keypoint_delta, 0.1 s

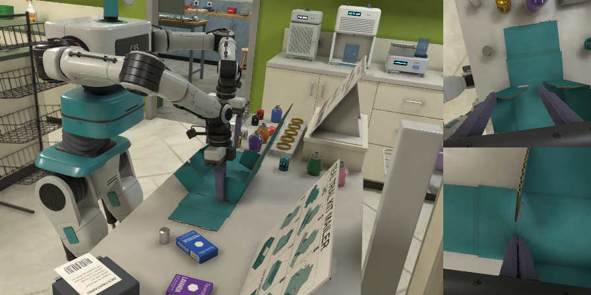R 44 599 1071, 10 99 -4, 35 1 94, 2. L 41 524 1314, 0 100 0, 95 0 -33, 89. Base. Camera 1415, 3 38 92, 100 -8 0

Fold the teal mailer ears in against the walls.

R499511498501500506497500497 L510502496496500501504501497 B500500500
